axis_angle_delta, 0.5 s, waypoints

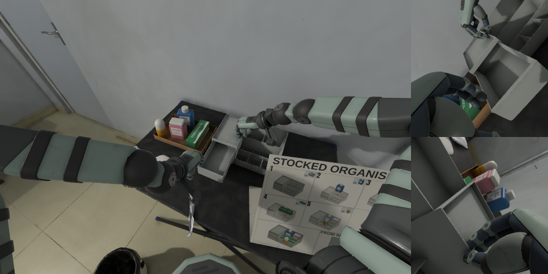R 546 -259 859, 21 -2 -98, 59 80 11, 0, tips 12 33 104, 20 43 104, 6 42 104, -8 36 47. L 416 -42 872, 18 -11 -98, -77 60 -21, 43, tips 13 -10 104, 19 -67 105, 5 -66 105, -8 -34 55. Base. Head -12 46. Camera 131 -18 1329, 67 -14 -72, -20 -98 0

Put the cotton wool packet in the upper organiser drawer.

right position: 0.0 -0.1 -0.5; rotation: -0.14 0.75 -0.65 0.5; thumb: 0.6 2.8 -1.5; index: -0.2 -0.9 -0.4; middle: -0.2 -1.5 -1.0; ring: 0.0 0.0 0.0
left position: 7.2 9.7 -3.0; rotation: 0.85 0.36 -0.37 9.0; gripper: 4.4; thumb: 0.0 0.0 0.0; index: 0.0 -0.1 0.0; middle: 0.0 -0.1 0.0; ring: 0.0 0.0 0.0
base: 0.0 0.0 0.0
head: 0.1 0.0
